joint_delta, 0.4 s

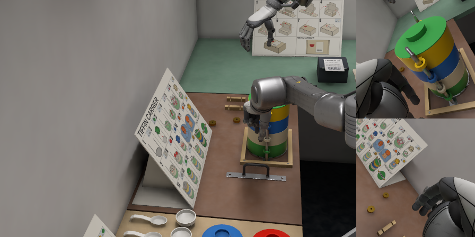R joints 108 87 -111 127 75 -38 45, 607 -286 264, 0 0 -100, 90 43 0, 71, tips 12 8 134, 25 95 135, 7 95 135, -11 95 131. L joints 81 70 -85 122 91 -38 -1, 581 151 161, 0 0 -100, -36 93 0, 13, tips 15 -30 134, 17 -71 135, 7 -48 81, -11 -43 72. Torso joints 700. Base. Camera 539 1319 950, 21 -82 -53, -98 -20 -7

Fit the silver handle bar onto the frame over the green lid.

R500500500500500500500501t500500500i500501500m500501500r500501500 L448457526401682455155499t500500500i500500500r499500500 B500500500
